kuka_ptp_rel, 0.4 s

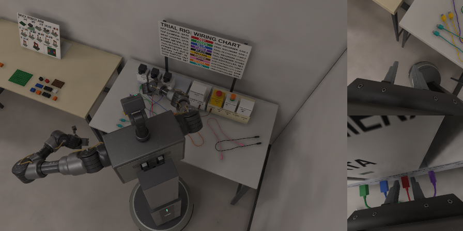R joints 46 13 -54 52 -34 -68 118, 664 -251 74, 36 -35 -86, -71 -71 0, 30. L joints 47 69 -71 131 -60 -36 111, 392 341 209, 34 -16 -93, -42 -91 0, 36. Torso joints 927. Base. Camera -497 68 1874, 44 -18 -88, -39 -92 -1

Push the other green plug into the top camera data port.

R: PTP_REL {A1 -2.99, A2 2.22, A3 2.96, A4 12.05, A5 -6.73, A6 -7.72, A7 4.56}
L: PTP_REL {A1 -0.61, A2 -3.01, A3 0.10, A4 -2.01, A5 1.51, A6 1.28, A7 -8.23}
